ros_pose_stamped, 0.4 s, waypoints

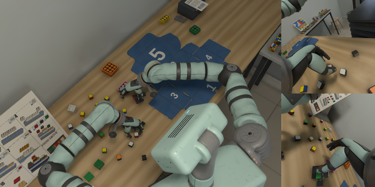R 570 -48 87, 0 0 -100, 56 83 0, 70, tips 13 -2 105, 20 81 105, 5 81 105. L 413 25 60, -25 4 -97, 13 99 0, 17, tips 12 -19 104, 13 -60 105, 6 -36 63. Base. Camera -49 247 1185, 47 -26 -84, -49 -87 -1
right_pose: {position: {x: 0.5702, y: -0.0481, z: 0.0873}, orientation: {x: -0.294, y: -0.956, z: 0.001, w: 0.001}}
right_gripper: {position: 0.0703}
right_thumb: {thumb_x: 0.0126, thumb_y: -0.0023, thumb_z: 0.1045}
right_index: {index_x: 0.0201, index_y: 0.0808, index_z: 0.1052}
right_middle: {middle_x: 0.0053, middle_y: 0.0806, middle_z: 0.1053}
left_pose: {position: {x: 0.4128, y: 0.0252, z: 0.0597}, orientation: {x: -0.067, y: -0.989, z: -0.009, w: 0.128}}
left_gripper: {position: 0.0172}
left_thumb: {thumb_x: 0.0123, thumb_y: -0.0186, thumb_z: 0.1045}
left_index: {index_x: 0.0126, index_y: -0.0605, index_z: 0.1050}
left_middle: {middle_x: 0.0055, middle_y: -0.0363, middle_z: 0.0625}
base: {forward: 0.0000, left: 0.0000, turn_left: 0.000}

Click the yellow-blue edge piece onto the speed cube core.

right_pose: {position: {x: 0.5826, y: -0.0788, z: 0.0877}, orientation: {x: -0.081, y: -0.997, z: 0.001, w: 0.002}}
right_gripper: {position: 0.0710}
right_thumb: {thumb_x: 0.0127, thumb_y: -0.0024, thumb_z: 0.1045}
right_index: {index_x: 0.0201, index_y: 0.0812, index_z: 0.1051}
right_middle: {middle_x: 0.0052, middle_y: 0.0808, middle_z: 0.1051}
left_pose: {position: {x: 0.5191, y: 0.0320, z: 0.0600}, orientation: {x: 0.060, y: -0.997, z: 0.002, w: 0.057}}
left_gripper: {position: 0.0173}
left_thumb: {thumb_x: 0.0124, thumb_y: -0.0184, thumb_z: 0.1045}
left_index: {index_x: 0.0126, index_y: -0.0606, index_z: 0.1050}
left_middle: {middle_x: 0.0052, middle_y: -0.0364, middle_z: 0.0621}
base: {forward: 0.0000, left: -0.0001, turn_left: 0.000}
